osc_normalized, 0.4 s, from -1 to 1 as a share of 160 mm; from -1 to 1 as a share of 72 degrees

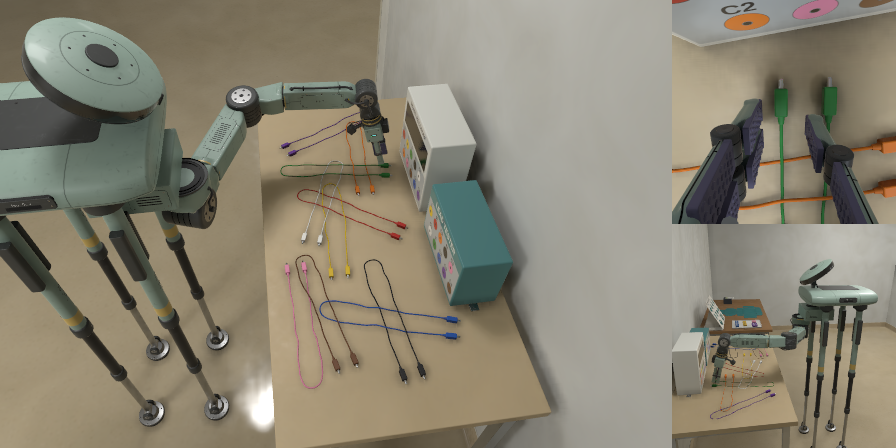R 800 303 57, 24 -4 -97, -18 -98 0, 34. Base. Camera 477 -896 1175, 9 63 -77, 99 -14 0

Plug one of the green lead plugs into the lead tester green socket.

[-0.002, 0.011, -0.125, 0.000, 0.000, 0.000, 0.43, 0.000, 0.000, 0.000]
